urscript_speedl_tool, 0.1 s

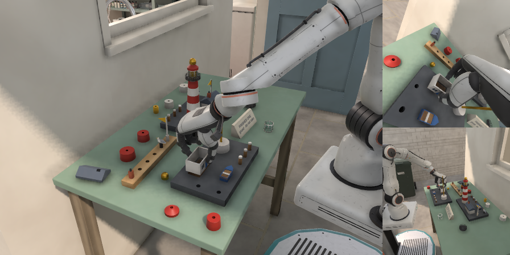R 14 585 809, 12 98 18, -87 1 48, 27, tips 21 34 176, 22 100 178, 9 64 89, -14 61 80, -31 59 72. Base. Camera 666, -1 51 86, 100 2 0

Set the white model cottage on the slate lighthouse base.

speedl(in_tool([0.000, 0.000, 0.000, 0.00, 0.00, 0.00]), a=5)
rq_move(233)
set_thumb([0.000, 0.000, 0.000])
set_index([0.000, 0.000, 0.000])
set_middle([0.000, 0.000, 0.000])
set_ring([0.000, 0.000, 0.000])
set_little([0.000, 0.000, 0.000])
set_base([0.000, 0.000, 0.00])
